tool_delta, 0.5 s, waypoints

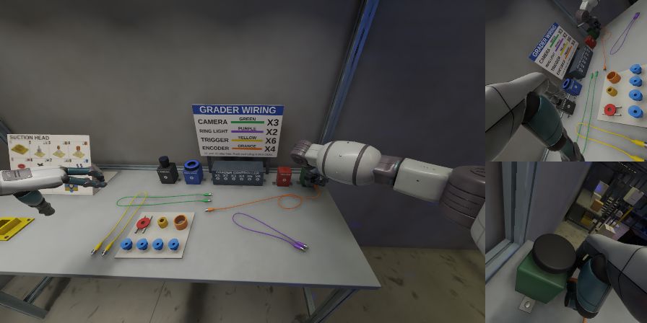R 367 580 614, -1 99 10, 100 2 -7, 0, tips 15 44 131, 27 68 135, 9 56 78. L -521 376 352, -5 92 39, -74 23 -64, 119, tips 21 14 152, 30 -130 154, 6 -130 154. Base. Camera 1494, 0 57 82, 100 0 0

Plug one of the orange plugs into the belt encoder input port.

R500500501t511510496i502489494m500500500 L499500502500501499500t500500500i500500500m500500500 B500500500
